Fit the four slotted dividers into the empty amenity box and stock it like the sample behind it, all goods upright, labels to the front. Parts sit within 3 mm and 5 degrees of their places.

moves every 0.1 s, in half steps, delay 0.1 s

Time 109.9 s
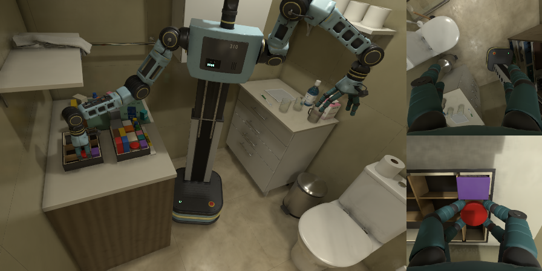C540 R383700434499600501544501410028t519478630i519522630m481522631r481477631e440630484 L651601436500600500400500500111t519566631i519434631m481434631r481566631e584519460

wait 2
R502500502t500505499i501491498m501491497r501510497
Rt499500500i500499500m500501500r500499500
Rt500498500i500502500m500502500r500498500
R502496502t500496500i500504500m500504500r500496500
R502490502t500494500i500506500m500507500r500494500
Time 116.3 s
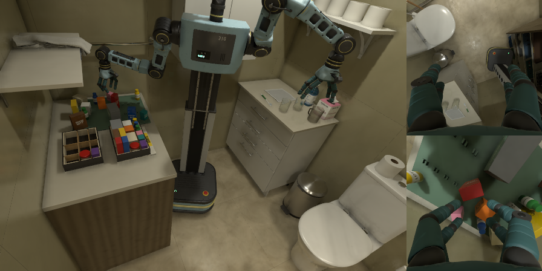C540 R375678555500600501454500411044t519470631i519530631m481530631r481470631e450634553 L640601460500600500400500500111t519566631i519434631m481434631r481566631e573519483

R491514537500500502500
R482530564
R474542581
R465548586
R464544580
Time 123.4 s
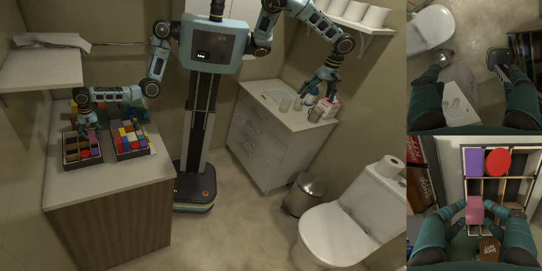C540 R384689458500600500410500455028t519479631i519523631m481523631r481478631e451636496 L640601460500600500400500500111t519566631i519434631m481434631r481566631e572519484

hold
R500500504
R500498504
R500498504
hold
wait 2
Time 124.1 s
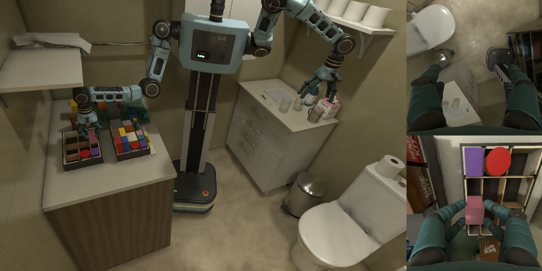C540 R384689458500600500410500455028t519479631i519523631m481523631r481478631e451636496 L640601460500600500400500500111t519566631i519434631m481434631r481566631e572519484

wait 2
R502500502
R502502500
R502508500498498498500
R502514500
R502520502
R501524504500500500500
R500532504
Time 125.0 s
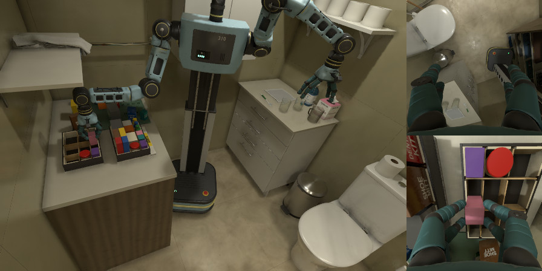C540 R384691458501600499411501455028t519479631i519523631m481523631r481478631e450636496 L640601460500600500400500500111t519566631i519434631m481434631r481566631e572519484

R500538504
R500540504
R500534504
R501520504m500491497
hold
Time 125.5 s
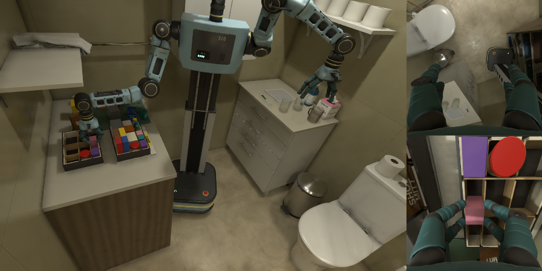C540 R384699458501600500411501455028t519479631i519523631m481523631r481478631e449636497 L640601460500600500400500500111t519566631i519434631m481434631r481566631e573519484

hold
R502500502
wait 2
Rt500504499i500494498m500494498r500506498
R500500502t500501500i500498500m500498500r500502500
Rt500499500i500501500m500501500r500499500
R500498502t500497500i500503500m500503500r500497500
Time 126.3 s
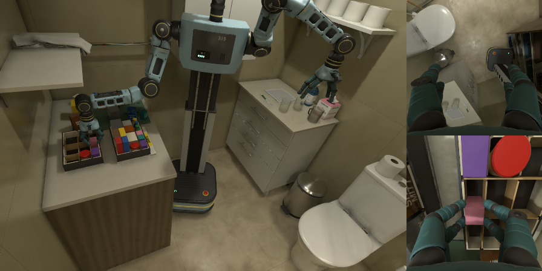C540 R384700459501600500411500455030t519478631i519524631m481524631r481477631e449636497 L640601460500600500400500500111t519566631i519434631m481434631r481566631e572519484

R500492502t500495500i500505500m500505500r500495500
R500484502t500491500i500508500m500508500r500492500
R502470502t500494500i500505500m500505500r500494500
R504458502i500502500r500497500e511498491
R517440512r500499500
R531428526
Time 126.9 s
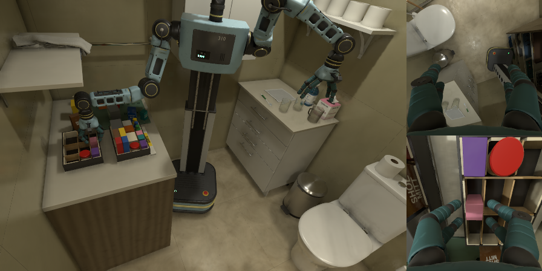C540 R384695459501600499411500455044t519470631i519530631m481530631r481470631e451636496 L640601460500600500400500500111t519566631i519434631m481434631r481566631e572519484

R557422547
R573424562
R581432565
R573444560
R557460547
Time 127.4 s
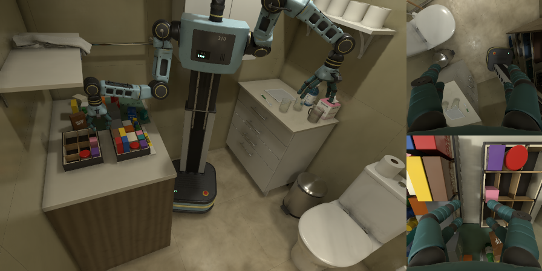C540 R397679469500600499411499455044t519470631i519530631m481530631r481470631e466640503 L640601460500600500400500500111t519566631i519434631m481434631r481566631e572519484

R538472533
R522486519
R509494509
hold
hold
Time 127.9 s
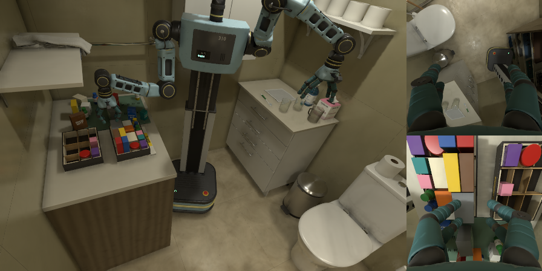C540 R404674474501600499411500455044t519470631i519530631m481530631r481470631e470640505 L640601460500600500400500500111t519566631i519434631m481434631r481566631e572519484

hold
R500500504500502500500
R493500509498506504500e494506517
R486500518495514507500e480512550
R480498530491522509500e464518590
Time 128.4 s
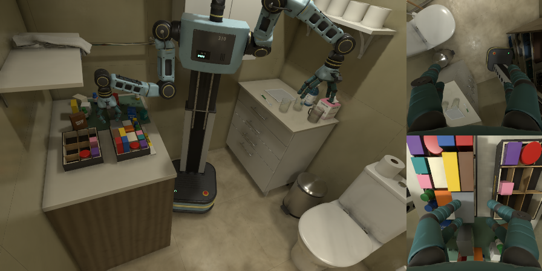C540 R403674475500600499410499457044t519470631i519530631m481530631r481470631e470640506 L640601460500600500400500500111t519566631i519434631m481434631r481566631e572519484

R485498536489526505500e451514621
R497498540490526501500e445504634
R513500538493522495500e447492630
R522502531495518491500e456486607
R524502521497512490500e471486571
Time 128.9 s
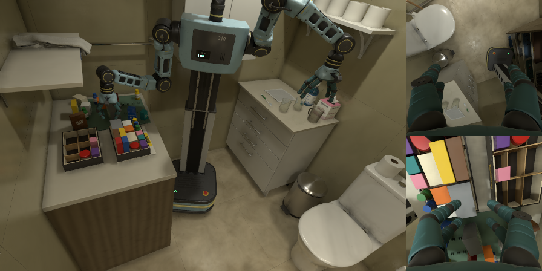C540 R402674483497600494403496475044t519470631i519530631m481530631r481470631e459642534 L640601460500600500400500500111t519566631i519434631m481434631r481566631e573519484

R515500512
hold
hold
R500500502
hold
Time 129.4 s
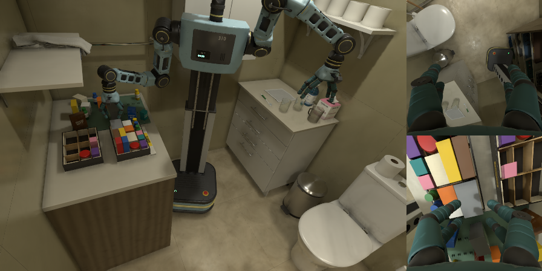C540 R404675484500600493403499477044t519470631i519530631m481530631r481470631e457641538 L640601460500600500400500500111t519566631i519434631m481434631r481566631e573519483

hold
R503502510500504500500e500498512
R508508529502512500500e506492535
R515514558504526500500e512480568
R524516586504540500500e518464601
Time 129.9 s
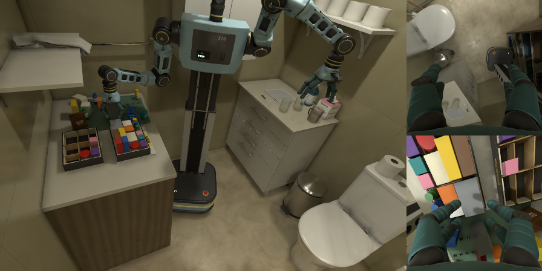C540 R405676488500600494401499483044t519470631i519530631m481530631r481470631e458639544 L640601460500600500400500500111t519566631i519434631m481434631r481566631e573519484

R533512607504550500500e523446624
R540504618504558499500e526428632
R542494618504560497500e524414626
R541486608504558497500e524406612
R535482587504550497500e519414589
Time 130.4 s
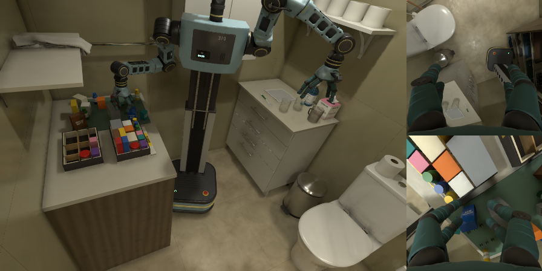C540 R412677509498600497402499520044t519470631i519530631m481530631r481470631e462628565 L640601460500600500400500500111t519566631i519434631m481434631r481566631e572519484

R527484562504538497500e513432560
R516490536502522496500e506458533
R506496517502510498500
hold
R500500500
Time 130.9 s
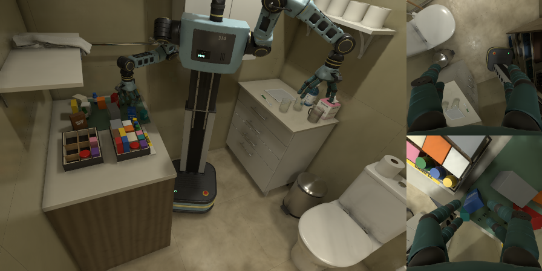C540 R416674520500600500409500541044t519470631i519530631m481530631r481470631e465615578 L640601460500600500400500500111t519566631i519434631m481434631r481566631e573519483

hold
hold
hold
R505496507502500498500
R512494514509500495500e507508495
R523502525517500492500e511514489
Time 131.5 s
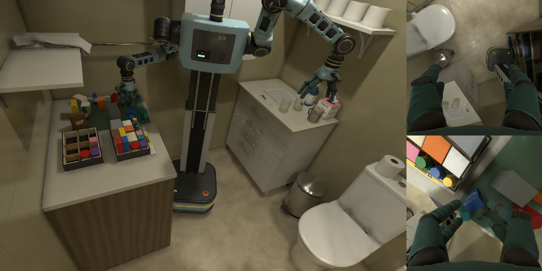C540 R417674520501600502409500541044t519470631i519530631m481530631r481470631e465615578 L640601460500600500400500500111t519566631i519434631m481434631r481566631e573519483

R534516535526500487500e507516489
R543528542532500484500
R548536548536500482500
R548538548536500482500
R546538548536500484500
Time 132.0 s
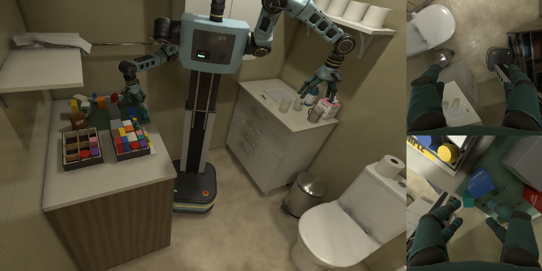C540 R425679528510597522409500541044t519470631i519530631m481530631r481470631e466617577 L640601460500600500400500500111t519566631i519434631m481434631r481566631e573519484

R541536541532500486500
R536536535528500487500
R525534525519500490500
R516530516511500493500
hold
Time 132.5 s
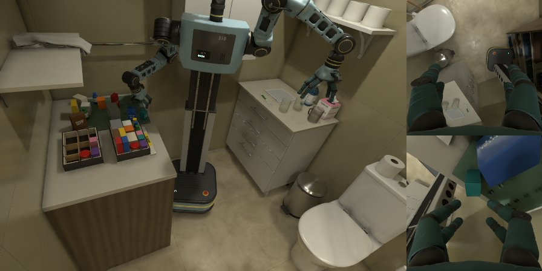C540 R433686537519589541409500541044t519470631i519530631m481530631r481470631e464619576 L640601460500600500400500500111t519566631i519434631m481434631r481566631e573519484

hold
R500502502
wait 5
R500500500
hold
hold
R498512500502498500500
R498524500
R498536498
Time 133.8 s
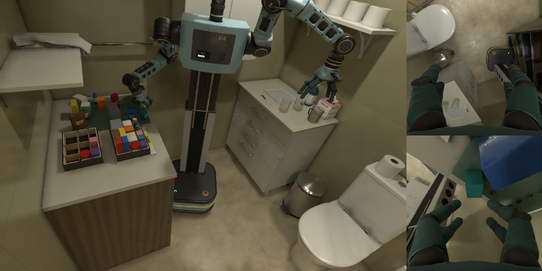C540 R434689537519588543409500541044t519470631i519530631m481530631r481470631e464620574 L640601460500600500400500500111t519566631i519434631m481434631r481566631e573519484

R498542498
R500538500500498502500
R500528502
R500516500
hold
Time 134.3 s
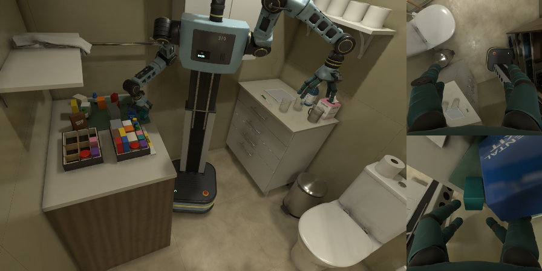C540 R433697537518588544408500540044t519470631i519530631m481530631r481470631e463622572 L640601460500600500400500500111t519566631i519434631m481434631r481566631e573519484

R500502500
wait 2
Rt500506500i500495500m500495500r500505500
hold
Ri500495500r500505500
Rt500505500i500495500m500495500r500505500
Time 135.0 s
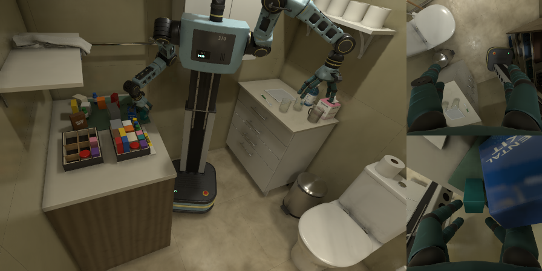C540 R433697537518588543408499540035t519475631i519526631m481527631r481474631e463622572 L640601460500600500400500500111t519566631i519434631m481434631r481566631e573519484

Ri500495500m500495500r500505500
Rt500503499i500497499r500504499
Rt500506498i500492498m500493498r500508498
hold
R500490502t500506498i500490497m500494498r500507498
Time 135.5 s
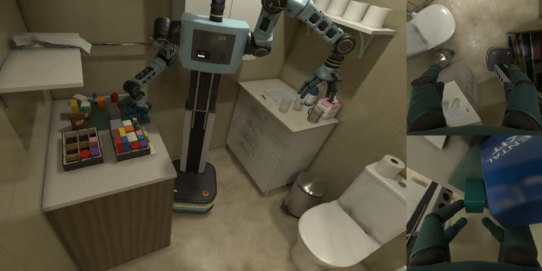C540 R433697537518588543408499540029t519478631i519524631m481520630r481481630e463622572 L640601460500600500400500500111t519566631i519434631m481434631r481566631e573519484

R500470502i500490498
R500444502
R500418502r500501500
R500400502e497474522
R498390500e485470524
